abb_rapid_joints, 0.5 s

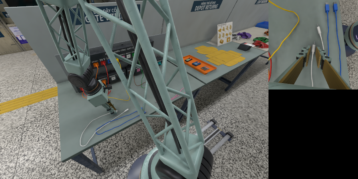R joints -23 26 137 -29 30 151, 477 103 27, -6 -28 -96, -98 20 0, 21. Torso joints 18. Base. Head -29 44. Camera 51 170 631, 62 -35 -70, -48 -88 0
MoveAbsJ [-23.0,26.4,136.8,-28.5,29.9,151.0], vmax, fine, tool0;
g_MoveTo 21.1;
Set_torso [17.7];
Set_base [0.0,0.0,0.0];
Set_head [-28.9,44.5];

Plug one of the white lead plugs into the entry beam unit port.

g_MoveTo 0.2;
Set_base [-0.1,0.0,0.0];
